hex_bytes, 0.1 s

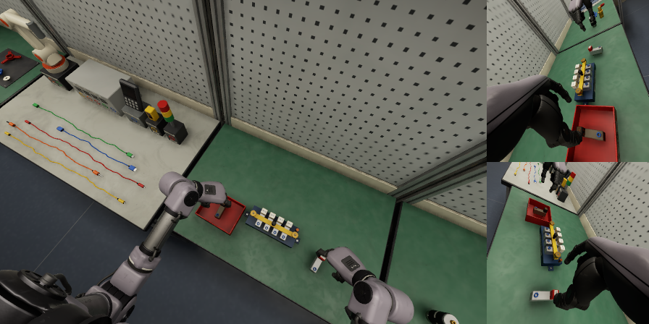R 282 793 12, -1 100 0, -45 0 89, 39, tips 15 9 124, 24 83 125, 5 43 74, -11 40 66, -27 38 59. L -96 792 213, 0 100 0, -99 0 -12, 39, tips 15 -10 124, 24 -83 125, 5 -44 74, -11 -40 66, -27 -38 59. Base. Camera 1806, 0 90 44, 100 0 0

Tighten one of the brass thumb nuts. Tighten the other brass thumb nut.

done
